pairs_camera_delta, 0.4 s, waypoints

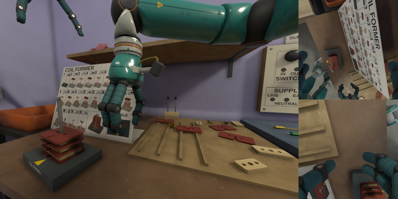R -49 54 230, -3 100 8, -44 6 -90, 43, tips 0 -30 144, 12 31 146, -12 30 146. L -319 -252 338, 4 97 24, 59 -22 77, 126, tips 0 75 145, 12 -74 147, -12 -74 147. Base. Head -3 6. Camera 183, 0 -100 -10

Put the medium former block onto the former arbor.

R: position x=+144 y=+16 z=+14 rotation rx=+0.1 ry=-1.6 rz=-0.5 grip=-1 thumb thumb_x=+0 thumb_y=-2 thumb_z=+1 index index_x=+0 index_y=-1 index_z=+0 middle middle_x=+0 middle_y=-1 middle_z=+0 | L: position x=+0 y=+0 z=+0 | base forward=+0 left=+0 turn_left=+0.0 | head pan=-0.1 tilt=+0.1
